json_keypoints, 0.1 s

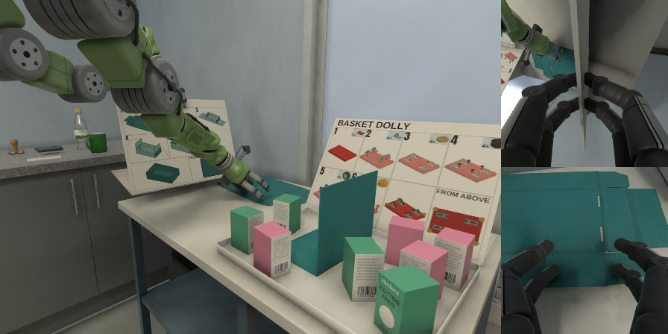R 686 78 29, 72 -8 -69, -12 -99 0, 73, tips 18 -45 147, 18 44 147, -18 46 146, -18 -43 146. L 561 340 302, 30 -32 -90, 3 94 -33, 0, tips 18 4 146, 18 -8 146, -18 -8 146, -18 5 145. Base. Camera 52 -587 320, 66 72 -23, 73 -68 -1
{"right": {"points": [599.5, 88.0, 111.3, 691.3, 124.5, 28.7, 680.5, 31.9, 28.5], "thumb": [18.4, -44.7, 146.5], "index": [18.4, 44.4, 146.5], "middle": [-18.4, 45.7, 146.1], "ring": [-18.4, -42.8, 146.4]}, "left": {"points": [525.3, 378.7, 409.9, 561.3, 349.2, 298.8, 560.7, 330.4, 305.4], "thumb": [18.4, 4.0, 146.1], "index": [18.4, -8.5, 145.7], "middle": [-18.4, -7.8, 145.9], "ring": [-18.4, 5.0, 145.3]}, "base": [0.0, 0.0, 0.000]}

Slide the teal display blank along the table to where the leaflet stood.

{"right": {"points": [579.3, 78.9, 109.3, 665.9, 118.7, 22.8, 658.4, 25.8, 22.6], "thumb": [18.4, -44.6, 146.3], "index": [18.4, 44.8, 146.5], "middle": [-18.4, 44.8, 146.5], "ring": [-18.4, -47.8, 147.4]}, "left": {"points": [526.5, 378.9, 410.3, 562.3, 349.4, 299.2, 561.8, 330.6, 305.8], "thumb": [18.2, -16.2, 135.1], "index": [18.4, 24.3, 122.3], "middle": [-18.4, 22.0, 127.0], "ring": [-18.4, -18.2, 132.2]}, "base": [0.2, -0.1, 0.000]}
